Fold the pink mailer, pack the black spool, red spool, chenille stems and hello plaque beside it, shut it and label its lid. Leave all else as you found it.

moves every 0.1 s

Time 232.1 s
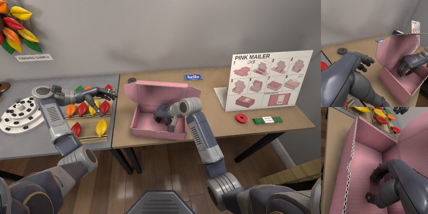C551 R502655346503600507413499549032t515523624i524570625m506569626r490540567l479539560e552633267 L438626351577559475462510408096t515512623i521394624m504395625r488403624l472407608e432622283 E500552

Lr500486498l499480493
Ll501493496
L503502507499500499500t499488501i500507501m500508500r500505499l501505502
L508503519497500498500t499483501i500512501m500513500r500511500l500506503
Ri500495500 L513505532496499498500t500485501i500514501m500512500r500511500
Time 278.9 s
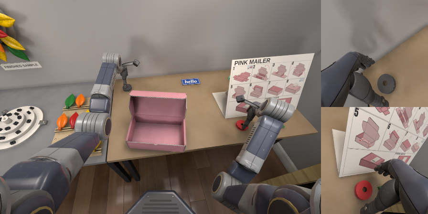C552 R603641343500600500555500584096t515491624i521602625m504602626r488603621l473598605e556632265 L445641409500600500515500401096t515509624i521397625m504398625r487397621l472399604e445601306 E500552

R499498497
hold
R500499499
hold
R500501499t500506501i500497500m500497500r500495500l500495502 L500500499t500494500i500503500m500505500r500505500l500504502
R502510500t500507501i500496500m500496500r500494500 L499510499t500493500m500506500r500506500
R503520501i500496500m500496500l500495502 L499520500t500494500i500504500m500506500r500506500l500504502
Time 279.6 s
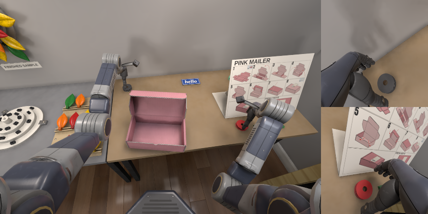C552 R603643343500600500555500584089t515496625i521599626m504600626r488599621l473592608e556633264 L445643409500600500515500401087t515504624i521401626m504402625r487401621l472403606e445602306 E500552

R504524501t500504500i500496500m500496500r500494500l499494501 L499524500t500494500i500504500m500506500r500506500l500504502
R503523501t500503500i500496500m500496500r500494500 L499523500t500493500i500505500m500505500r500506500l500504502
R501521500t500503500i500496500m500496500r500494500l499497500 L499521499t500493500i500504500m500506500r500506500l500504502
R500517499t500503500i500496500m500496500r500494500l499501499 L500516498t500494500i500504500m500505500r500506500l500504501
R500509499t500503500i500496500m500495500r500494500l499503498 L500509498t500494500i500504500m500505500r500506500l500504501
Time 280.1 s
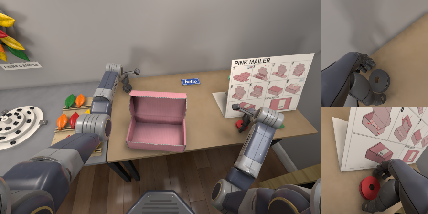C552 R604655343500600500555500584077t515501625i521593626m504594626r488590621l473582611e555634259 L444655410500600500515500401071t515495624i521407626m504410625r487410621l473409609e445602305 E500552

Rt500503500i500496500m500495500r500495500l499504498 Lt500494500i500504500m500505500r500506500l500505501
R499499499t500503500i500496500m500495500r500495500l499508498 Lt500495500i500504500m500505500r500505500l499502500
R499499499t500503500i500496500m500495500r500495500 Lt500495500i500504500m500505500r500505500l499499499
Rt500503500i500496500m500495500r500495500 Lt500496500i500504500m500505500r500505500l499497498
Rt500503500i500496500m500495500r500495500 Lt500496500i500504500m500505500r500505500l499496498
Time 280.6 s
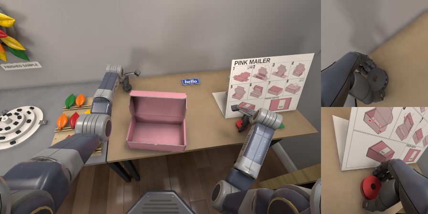C552 R604656343500600500555500584066t515506625i521587626m504586626r488582621l472590609e555634259 L444656410500600500515500401056t515487624i521413626m504418625r487419621l473418611e445602305 E500552

Rt500503500i500496500m500495500r500495500 Lt500496500i500504500m500505500r500505500l499497498
Rt500503500i500496500m500495500r500495500 Lt500496500i500504500m500505500r500505500l499492498
Rt500503500i500496500m500495500r500495500 Lt500501500i500504500m500499500r500505500
Rt500503500i500495500m500495500r500495500 Li500505500r500505500
Rt500504500i500495500m500494500r500495500 Lr500505500
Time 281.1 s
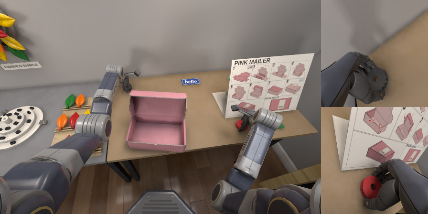C552 R604656343500600500555500584055t515510625i521580626m504579626r488574621l472590609e555634259 L444656410500600500515500401052t515487624i521419626m504420625r487427621l472410609e445602305 E500552

Ri500495500m500494500r500495500 Lt500494500i501500500m500502500r500498500
Rt500499500i500495500m500499500r500495500 Lt500488499i500501500m500504500
R500498499t500502500i500499500m500499500r499500500 L500497499t501484498i500504499m500505499
R500489499t500508499i500498499m500499499r500502500 L500488499t501488498i500507499
R500480499t501514499i500496499m500497499 L500479499i500509499m500506499r500501500
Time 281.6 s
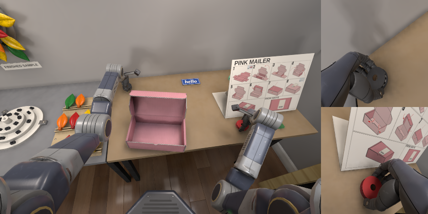C552 R604654343500600500555500584051t515510625i521577626m504576626r487570621l472590609e555634259 L444654410500600500515500401047t516482624i521418625m504421625r487425621l472410609e445602305 E500552

R500478499t501514499i500494499m500496499 L499478498t500489499
R500481499t501513499i500492499m500493499r500498500 L499481498
R499488500i500491499 L500489499
Rt500512499 L500495499
Rr500499500
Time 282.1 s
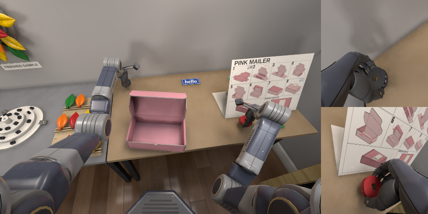C552 R604646343500600500555500584048t516513625i521576625m504575626r488569621l472590609e556633263 L444646410500600500515500401047t515483624i521420625m504422625r487426621l472410609e445602305 E500552

R500500499
hold
hold
R496486495 L499485497
R491473489500498500500 L499471492
R481470483500493500500 L497468478
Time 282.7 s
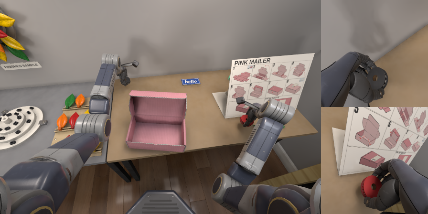C552 R603641341500600500554500584048t515513625i521576625m504575626r488569621l472590609e556633264 L444640408500600500515500401047t515483624i521420625m504422625r487426621l472410609e445602305 E500552

R471475478500488500500 L495475462500501500500
R464483476500484500500 L494484452499502500500
R462490476499483500500 L494493448499502500500
R462494476499482500500 L494498447499502500500t501488498i499507499
R461495476500482501500 L494498447499502500500
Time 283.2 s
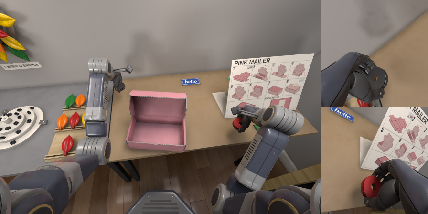C552 R585632329501600500528500596048t515513625i521576625m504575626r488569621l472590609e554635255 L442632384500600501512501401047t515483624i521420625m504422625r487426621l472410609e444619290 E500552

R461495476500482501500 L494498447499502500500
R462495476499482501500 L494498446
R463495477499482500500 L494498446499502499500
R464495479500483500500 L494497447
R471496482500486501500 L494497447499502500500
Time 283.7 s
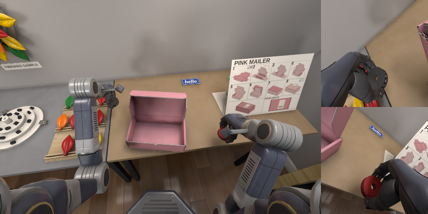C552 R564629317501600500495500600048t515513625i521576625m504575626r488569621l472590609e552636243 L439631355500600501509501400047t516483624i520419625m504422625r487426621l472410609e444630271 E500552

R479497486500490501500 L494498447499502500500
R489498492 L494498447499502500500
R497499498500498500500 L495498446499502500500
R500500500 L502498447499505500500
L510498451499508500500
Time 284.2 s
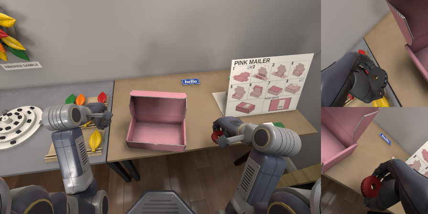C552 R558629313501600500484500599048t515513625i521576625m504575626r488569621l472590609e551635240 L438630327500600501504501400047t516483624i520419625m504422625r487426621l472410609e447635250 E500552

L522498460499513500500
L532499470499516500500
L539499481500518500500
L543499489500519500500
L546499495499518499500
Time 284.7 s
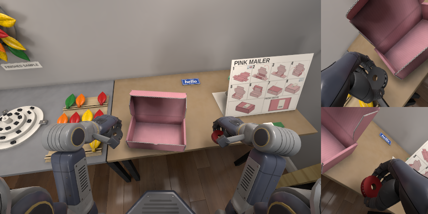C552 R558629313500600500485500599048t515513625i521576625m504575626r488569621l472590609e551635241 L453629313499600501478500402047t516483624i520419625m504422625r487426621l472410609e448635238 E500552

L547499499499517499500
L547499505500517499500
L545500510500515500500
L539504518500511500500
L531510525500508499500
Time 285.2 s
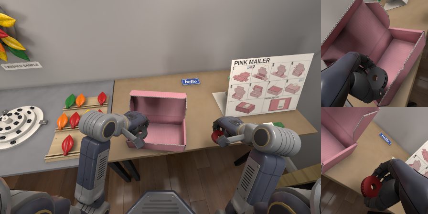C552 R558629313500600500485500599048t515513625i521576625m504575626r488569621l472590609e551635240 L478629316499600499449499414047t516483624i520419625m504422625r487426621l472410609e447635250 E500552

L520519526
L510527523
L503534512
L500537503
L499532499
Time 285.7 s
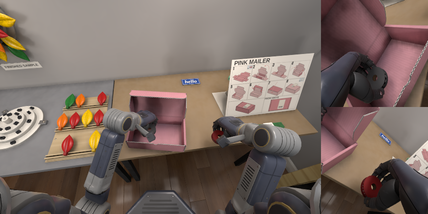C552 R558629313500600500485500599048t515513625i521576625m504575626r488569621l472590609e551635240 L486645327500600499445499417047t516483624i520419625m504422625r487426621l472410609e447636247 E500552

L498526499501500500500
L498520500
L499515500
L500508499
hold
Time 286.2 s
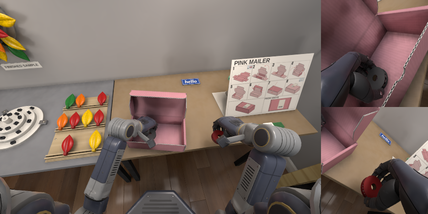C552 R558629313500600500485500599048t515513625i521576625m504575626r488569621l472590609e551635240 L486655327500600500445500417047t516483624i520419625m504422625r487426621l472410609e446636241 E500552

L499500499
hold
Lt500491499i500505500m501504499
Lt500497500i500502500m500501500
Lt500501500i500499500m500499500r500499500l500499500
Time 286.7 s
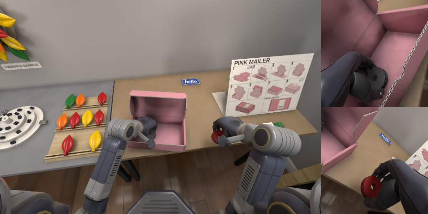C552 R558629313500600500485500599048t515513625i521576625m504575626r488569621l472590609e551635240 L486655327500600500445500417048t516483624i521419625m504421625r487426621l472410609e446636241 E500552

Lt500502500i500498500m500498500r500497500l500498499
Lt500503500i500497500m500496500r500496500l500496499
Lt500504500i500496500m500496500r500495500l500495498
Lt500513500i500489500m500489500r500485500l500492497
Li500492500r500486500l500493497
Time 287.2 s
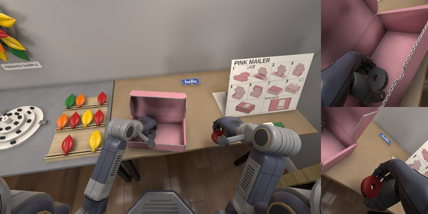C552 R558629313500600500485500599048t515513625i521576625m504575626r488569621l472590609e551635240 L486655327500600500445500417066t515493625i521410625m504413625r487414622l472403606e446636241 E500552

Ll500497499
Ll500501501
Ll500504502
Rt499513498m501493498 Ll500505502
Ll500502501
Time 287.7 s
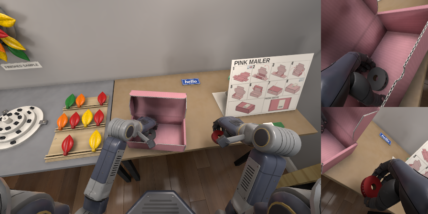C552 R558629313500600500485500599048t515513625i521576625m504575626r488569621l472590609e551635240 L486655327500600500445500417075t515498624i521408625m504408625r487408621l472405607e446636241 E500552

hold
L500497499
L500485499
L500471498
Rt501513499i499493499 L500462498
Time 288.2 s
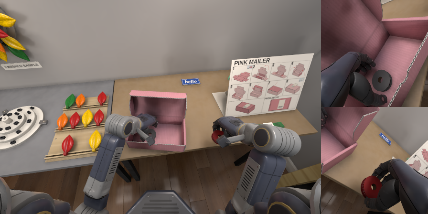C552 R558629313500600500485500599048t514513624i521575625m504575626r488569621l472590609e551635240 L486647327500600500445500417075t515498624i521408625m504408625r487408621l472406607e447636244 E500552

L499459496500499500500
L494462486500497500500
R497499498 L488469474500494500500
R486499495 L476480468500491500500
R473499492500499500500 L465489468499490500500
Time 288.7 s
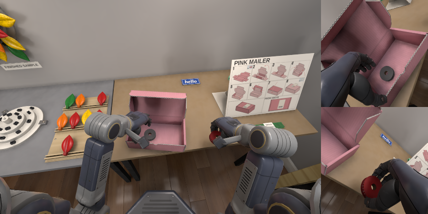C552 R554629312500600500485500599048t514512624i521575625m504575625r488569621l472590609e551635239 L478630316500600501454501411075t515498624i521408625m504408625r487408621l472406607e447636246 E500552

R461499490500498500500t502513499m500494498 L455495477500489500500
R453500490500497500500 L449499488501490500500
R450500492500496500500 L447499496503492499500
R451499496500494501500 L447498500505494498500
R452499502500492501500 L447496502507497498500
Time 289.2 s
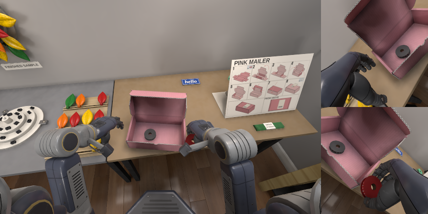C552 R529629309500600500476500597048t516512624i521575625m504574625r488569621l472590609e555635236 L451629312503600507468507405075t515498624i521408625m504408625r487408621l472406607e450635234 E500552

R453499508500489500500 L447495504509499497500
R455499513500487500500 L450495505510500497500
R458501518500487501500 L454496505510500497500
R467506525500490501500 L464496503508500498500
R478512530500493500500 L475497502505500499500
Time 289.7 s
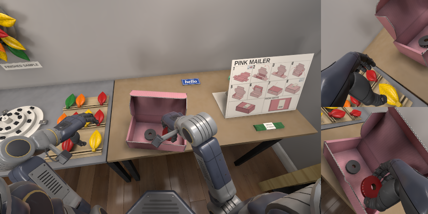C552 R507630318501600499457501590048t516512624i521575625m504574625r488569621l472590609e552635253 L427627314508597523469525408075t515498624i521408625m504408625r487408621l472406607e452635240 E500552

R488520527 L487498500503500499500
R495528520
R500534510
R502535503
R502531499
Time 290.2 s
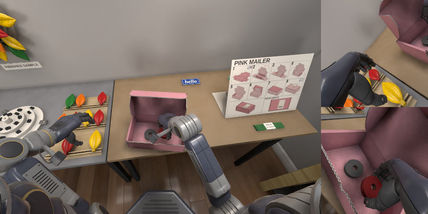C552 R504645326501600499455501589048t516512624i521575625m504574625r488569621l472590609e553635250 L425626314509596525470526408075t515498624i521408625m504408625r487408621l472406607e451636242 E500552

R502524499
R501519500
R501515499
R501508499
Rt499514499m501494499
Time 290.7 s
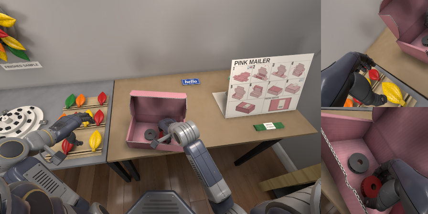C552 R504655326500600500455501589048t516512624i521575625m504574625r488569621l472590609e555636244 L425626315509596525470526408075t515498624i521408625m504408625r487408621l472406607e451636242 E500552

hold
hold
Rt500507499i500497499m500497499
Rt501500500i500499500m499500500
Rt501498500i500501500m500501500r500502500l500501499
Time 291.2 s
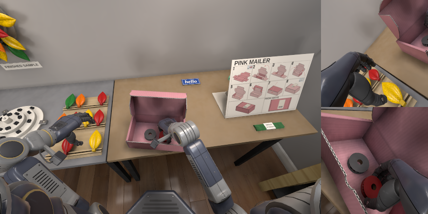C552 R504655326500600500455501589050t515511624i521576625m504575626r488569621l472590609e555636244 L425626315509596525470526408075t515498624i521408625m504408625r487408621l472406607e451636242 E500552

Rt501497500i500503500m500503500r500503500l500503499
Rt500497500i500504500m500504500r500505500l500504498
Rt500493500i500510500m500512500r500512500l500508497
Rt500491500i500513500m500514500r500516501l500508497
Rt500494500i500510500r500516500l499507497
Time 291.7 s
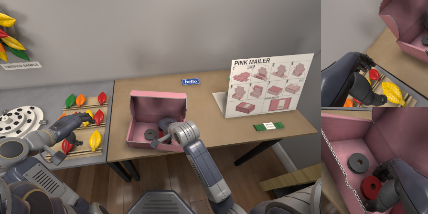C552 R504655326500600500455501589071t515503624i521589625m504589626r488584622l473597606e555636244 L425626315509596525470526408075t515498624i521408625m504408625r487408621l472406607e451636242 E500552

Rt500498500r500511500l499502499
Rl500499501
Rl500497501
Rl500497501
hold
Rl500498501
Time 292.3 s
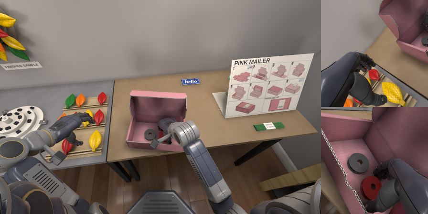C552 R504655326500600500455501589074t515502624i521591625m504591626r488592622l473594607e555636244 L425626315509596525470526408075t515498624i521408625m504408625r487408621l472406607e451636242 E500552

R500492499l500500501
R500478498l500499500
R500465498l499500500
R500459498l500501500
R503460491500501500500
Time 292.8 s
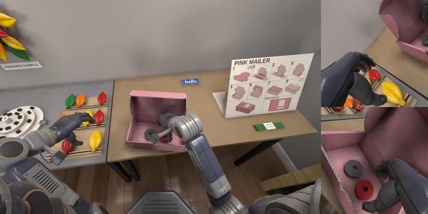C552 R504642326500600500455500589074t515502624i521591625m504591626r488592622l473591609e552635251 L425626315509596525470526408075t515498624i521408625m504408625r487408621l472406607e451636242 E500552

R507465478500504500500
R515474468500508500500
R525485463500511500500
R536493467500512500500
R546498477499511500500
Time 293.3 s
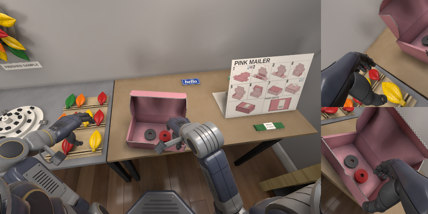C552 R515630311500600501470499595074t515502624i521591625m504591626r488592622l473593608e555636244 L425626314509596525470526408075t515498624i521408625m504408625r487408621l472406607e451636242 E500552

R552500487499511500500
R554500495500511500500
R553500501500511499500 L500500500
R553500505500510499500
R552500509500508499500
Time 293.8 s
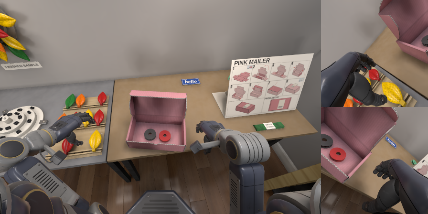C552 R544630309500600500490500599074t515502624i521591625m504591626r488592622l473593608e554634232 L425626315509596525470526408075t515498624i521408625m504408625r487408621l472406607e450636243 E500552

R552500512500505500500
R552501514500503500500
R551502516
R550503516500499499500
R550503516
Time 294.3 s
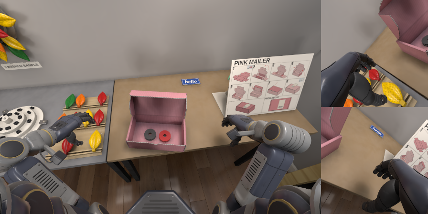C552 R572631318500600500494500600074t515502624i521591625m504591626r488592622l473593608e552636247 L425626315509596525470526408075t515498624i521408625m504408625r487408621l472406607e450636242 E500552

R550503516501498500500
R550503517501498500500
R550503517
R550503516500499499500
R550503516501498499500
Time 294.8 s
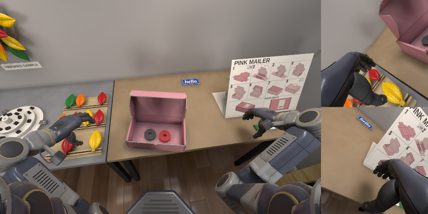C552 R599633328499600500491500600074t515502624i521591625m504591626r488592622l473593608e561632267 L424626315509596525470526408075t515498624i521408625m504408625r487408621l472406607e450636242 E500552

R549503516501498499500
R549503516
R550503516501499499500
R549503516501498499500
R546504516
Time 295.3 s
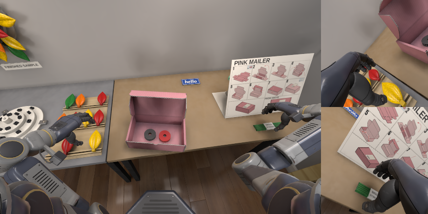C552 R627635338499600501487499599074t515502624i521591625m504591626r488592622l473593608e577622280 L424626315509596525470526408075t515498624i521408625m504408625r487408621l472406607e450636242 E500552

R536509512
R521516507
R508515503500500499500
R501507500
R499501499
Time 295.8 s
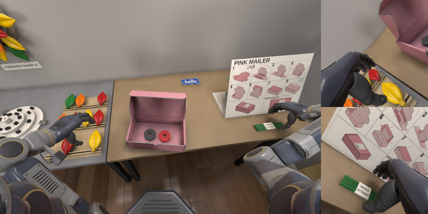C552 R638641342500600501487499599074t515502624i521591625m504591626r488592622l473593608e583618283 L424626314508596525470526408075t515498624i521408625m504408625r487408621l472406607e450636242 E500552

hold
hold
hold
R501511500t500504500i500495500m500496500r500496500l500492502
R502522500t500505500i500494500m500495500
